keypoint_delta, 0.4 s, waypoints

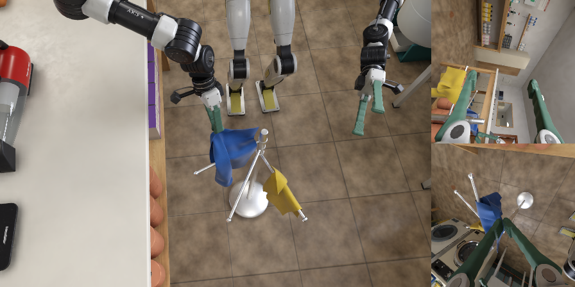R -24 939 469, 19 91 -37, -42 42 80, 1. L 422 884 456, -27 -3 -96, 4 -100 2, 124. Camera 1744, -3 91 40, 100 3 0

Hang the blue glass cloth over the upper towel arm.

R499559498500500500504496492 L500500500500501499500501499
